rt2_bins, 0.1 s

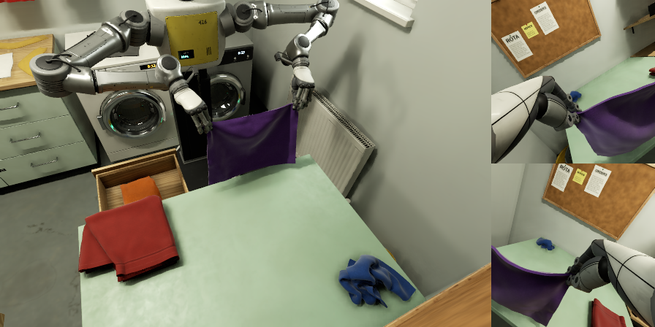R 578 -94 1119, 30 22 -93, 93 14 34, 0, tips 18 46 134, 26 54 136, 8 55 137, -11 52 131. L 576 269 1119, 30 -21 -93, -94 12 -33, 0, tips 17 -44 134, 26 -54 136, 8 -54 137, -11 -51 131. Base. Camera 1276 -277 1748, -59 29 -75, 39 92 5

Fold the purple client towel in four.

0 123 124 122 129 132 129 254 128 128 128 128 128 128 128 128 128 128 128 128 125 125 122 129 131 127 255 128 128 128 128 128 128 128 128 128 128 128 128 128 128 128
